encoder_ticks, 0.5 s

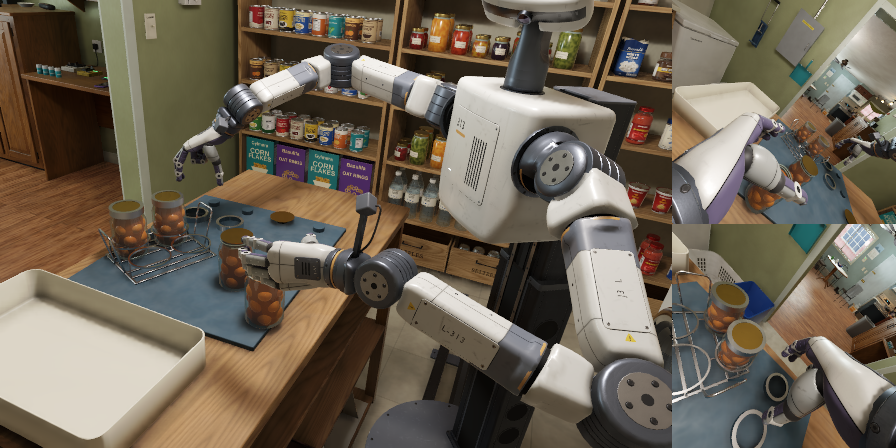R joints 104 56 -115 92 -119 57 -111, 648 -364 156, 2 0 -100, 94 -34 2, 87, tips 15 -4 124, 24 98 126, 6 98 125, -10 41 66, -21 39 60. L joints 25 58 -36 125 55 -22 88, 511 102 227, 10 -96 -26, -99 -11 0, 95, tips 15 9 124, 21 -101 126, 4 -102 126, -13 -103 122, -28 -102 104. Torso joints 721. Base. Camera 612 801 623, -24 -86 -45, -97 23 8
3231,2686,737,3098,699,2697,780,87,15,-4,124,24,98,126,6,98,125,-10,41,66,-21,39,60,2329,2709,1638,3467,2670,1792,3054,95,15,9,124,21,-101,126,4,-102,126,-13,-103,122,-28,-102,104,721,0,0,2048

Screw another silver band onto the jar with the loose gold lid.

3135,2680,694,2943,702,2526,710,87,15,-4,124,24,98,126,6,98,125,-10,41,66,-21,40,60,2328,2710,1638,3467,2670,1794,3054,95,15,8,124,21,-103,126,4,-102,126,-13,-103,122,-28,-102,104,721,0,0,2048
